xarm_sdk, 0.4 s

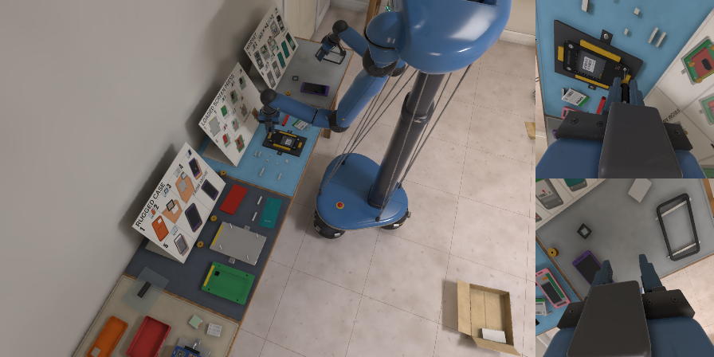R 399 -331 144, 34 -13 -93, -33 -95 1, 50. L 493 212 106, 0 0 -100, 97 23 0, 16. Base. Camera 33 1256 1518, 22 -47 -85, -93 -37 -4
right.set_servo_cartesian([399.2, -331.1, 144.4, 179.4, -21.3, -18.8])
right.set_gripper_position(448)
left.set_servo_cartesian([493.1, 211.9, 105.9, 179.9, -0.2, 103.1])
left.set_gripper_position(141)
base.move(0.0, 0.0, 0.0)

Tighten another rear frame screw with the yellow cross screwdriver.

right.set_servo_cartesian([399.2, -331.1, 144.5, 179.4, -21.3, -18.8])
left.set_servo_cartesian([494.0, 211.2, 96.2, 179.9, -0.2, 103.0])
left.set_gripper_position(0)
base.move(0.0, -0.2, 0.0)
